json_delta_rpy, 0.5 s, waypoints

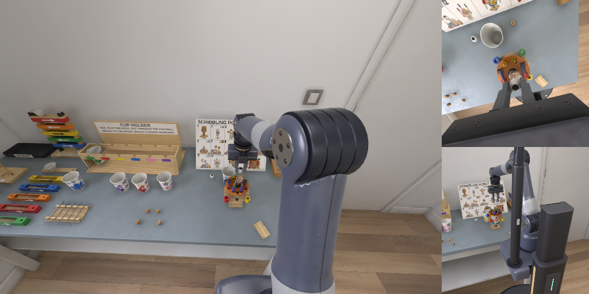R 510 96 998, 0 -1 -100, 1 -100 1, 23. Base. Camera 26 158 1528, 76 3 -65, 5 -100 0

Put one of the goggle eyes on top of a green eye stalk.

{"arm": {"position": {"x": -37.2, "y": 26.0, "z": -18.2}, "rotation": {"roll": 0.1, "pitch": 0.3, "yaw": 0.0}, "grip": 0.00}, "base": {"forward": 0.0, "left": -0.1, "turn_left": 0.0}}
